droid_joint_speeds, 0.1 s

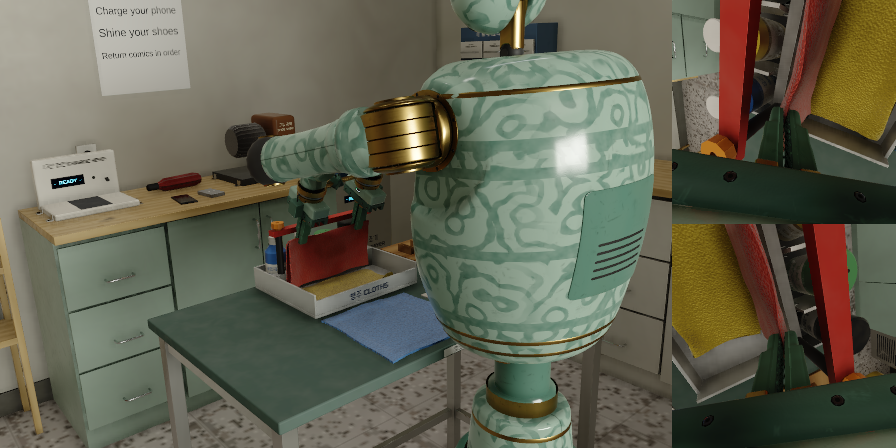R joints 88 18 -105 71 89 -71 -8, 613 -104 155, 38 0 -93, 93 0 38, 4. L joints 82 13 -95 68 83 -79 -5, 611 69 155, 39 1 -92, -92 1 -39, 4. Torso joints 414. Base. Camera -656 857 610, 79 -55 -27, -59 -81 -5

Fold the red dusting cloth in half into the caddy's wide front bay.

[-0.04, -0.02, -0.02, -0.03, -0.16, 0.08, 0.04, 1.00, -0.04, 0.05, -0.04, 0.08, -0.26, 0.14, 0.09, 0.99, 0.000, 0.000, 0.000, 0.00]
